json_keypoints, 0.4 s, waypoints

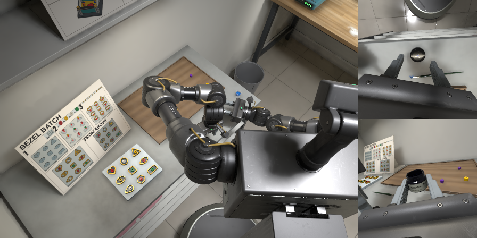R 539 139 88, 26 97 0, 97 -26 0, 42. L 387 191 55, 0 0 -100, -50 86 0, 62. Base. Camera -264 350 1267, 52 -2 -86, 4 -100 4
{"right": {"points": [508.3, 23.3, 88.3, 509.7, 147.2, 88.3, 569.3, 131.2, 88.3]}, "left": {"points": [387.1, 191.1, 174.8, 366.4, 226.2, 54.7, 407.8, 155.2, 54.9]}, "base": [0.0, 0.0, 0.000]}

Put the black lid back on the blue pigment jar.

{"right": {"points": [508.1, 23.1, 88.4, 513.9, 145.8, 88.3, 564.8, 132.1, 88.4]}, "left": {"points": [387.2, 191.5, 165.0, 367.3, 225.4, 44.9, 407.3, 157.0, 45.1]}, "base": [0.0, 0.1, 0.000]}
